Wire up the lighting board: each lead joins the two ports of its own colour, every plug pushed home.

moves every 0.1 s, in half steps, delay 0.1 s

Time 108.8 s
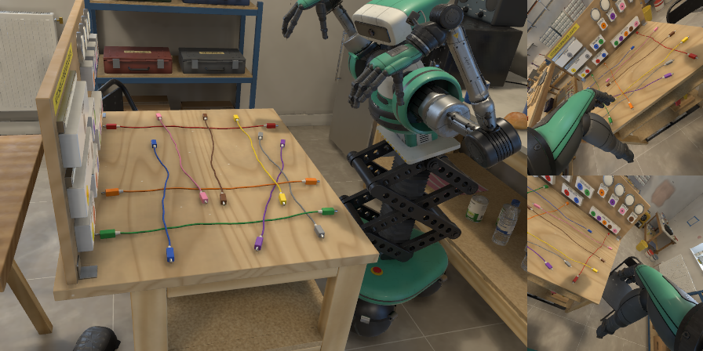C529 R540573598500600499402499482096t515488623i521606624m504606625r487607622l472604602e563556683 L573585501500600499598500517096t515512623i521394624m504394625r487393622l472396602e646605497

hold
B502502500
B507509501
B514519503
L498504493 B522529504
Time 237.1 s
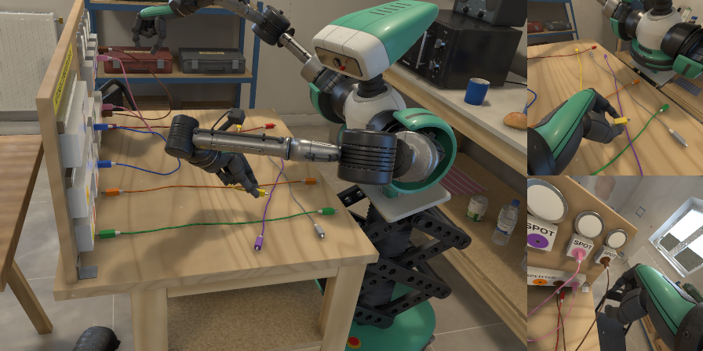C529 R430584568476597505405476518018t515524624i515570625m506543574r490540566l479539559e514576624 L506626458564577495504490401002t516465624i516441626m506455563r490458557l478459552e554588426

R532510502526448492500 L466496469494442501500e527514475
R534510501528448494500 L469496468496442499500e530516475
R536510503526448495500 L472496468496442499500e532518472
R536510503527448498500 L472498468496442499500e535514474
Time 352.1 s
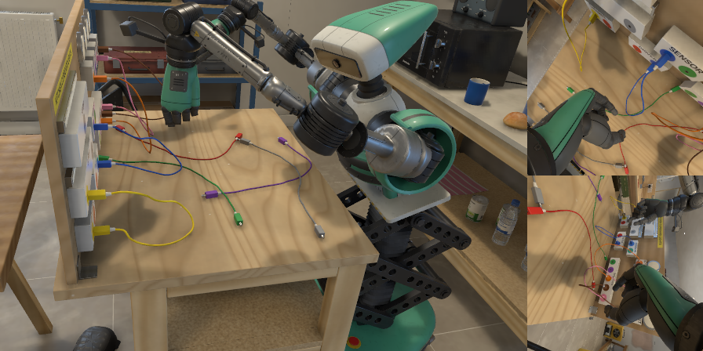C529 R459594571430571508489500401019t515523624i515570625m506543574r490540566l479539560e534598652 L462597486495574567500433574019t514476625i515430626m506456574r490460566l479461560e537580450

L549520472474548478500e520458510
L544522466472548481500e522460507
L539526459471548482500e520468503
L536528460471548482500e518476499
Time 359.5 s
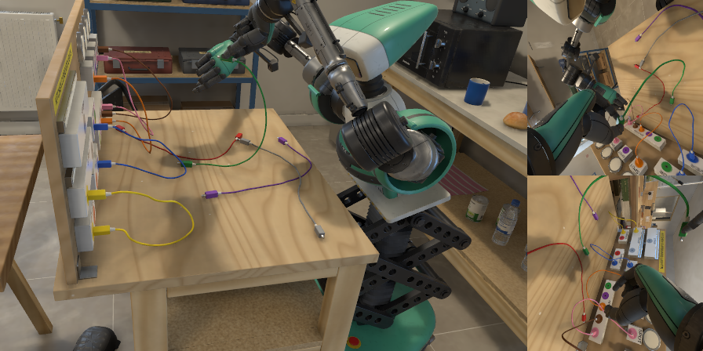C529 R468599539426567507492500400019t515523624i515570625m506543574r490540566l479539560e521586639 L486568501422562501472466410001t516465624i517443625m506455563r490457556l478458551e555577430

L401564481504468501500e477516510
L402564480504470501500e475516513
L399564480504470501500
L399562480504470501500
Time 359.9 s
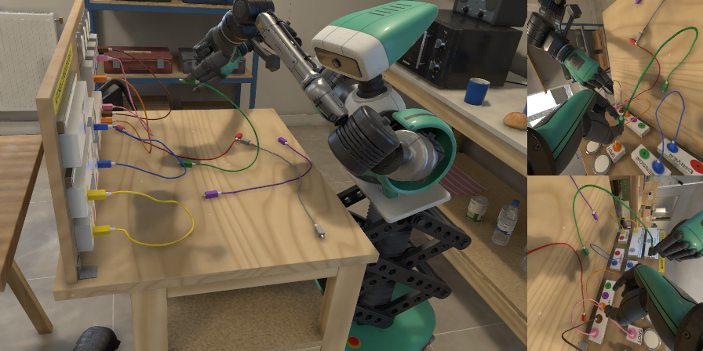C529 R468599539426567507492500400019t515523624i515570625m506543574r490540566l479539560e521586639 L463583496424564485493469405001t516465624i517443625m506455563r490457556l478458551e549581434

L401562481506470502500
L403558481506470502500
L408552482504472501500e463512537
L417540484503476502500e469504540
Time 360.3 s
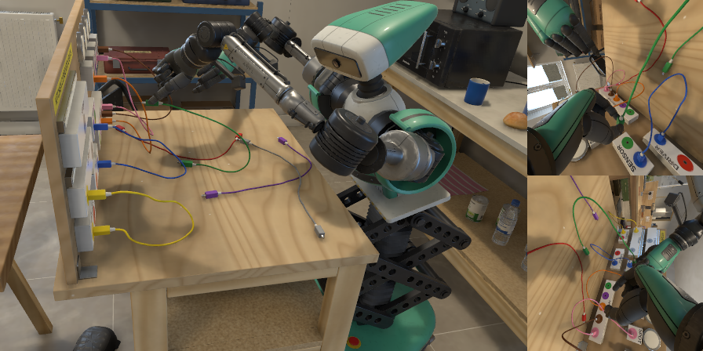C529 R468599539426567507492500400019t515523624i515570625m506543574r490540566l479539560e521586639 L446594492428564474510472404001t516465624i517443625m506455563r490457556l478458551e543584438

L433528486502482504500
L450518489500486503500
L466508491502490501500
L481504495
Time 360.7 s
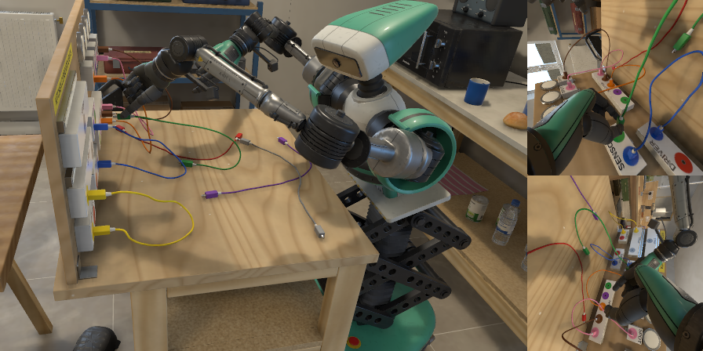C529 R468599539426567507492500400019t515523624i515570625m506543574r490540566l479539560e521586639 L431601489432565465524474406001t516465624i517443625m506455563r490457556l478458551e536586447

hold
hold
hold
hold
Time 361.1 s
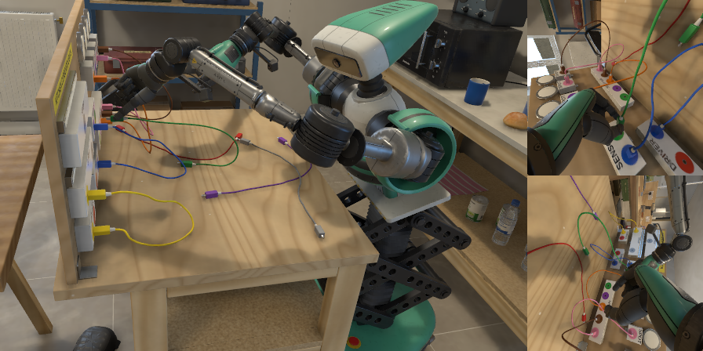C529 R468599539426567507492500400019t515523624i515570625m506543574r490540566l479539560e521586639 L429601488433565464525474407001t516465624i517443625m506455563r490457556l478458551e536586448

L500498500
hold
hold
hold
L488496496500502500500
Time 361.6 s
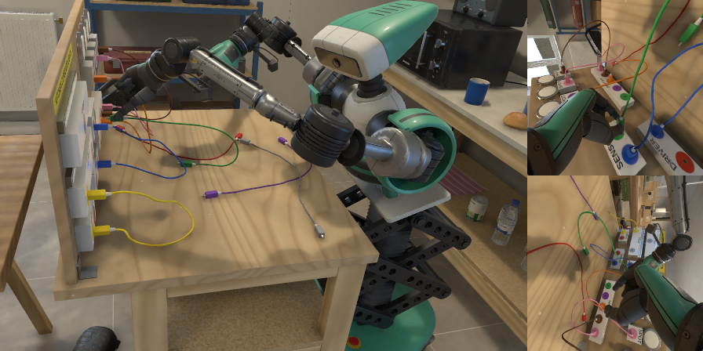C529 R468599539426567507492500400019t515523624i515570625m506543574r490540566l479539560e521586639 L429601488433565464525474407001t516465624i517443625m506455563r490457556l478458551e536586448

L478492493500504500500
L476494492
L481496495
L486498495
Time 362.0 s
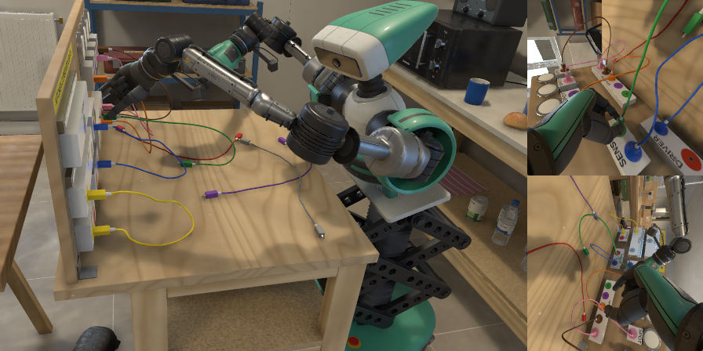C529 R468599539426567507492500400019t515523624i515570625m506543574r490540566l479539560e521586639 L425600487432565466523474406001t516465624i517443625m506455563r490457556l478458551e534587452

L488498496
L489500494499500502500
L488502493
L491502493
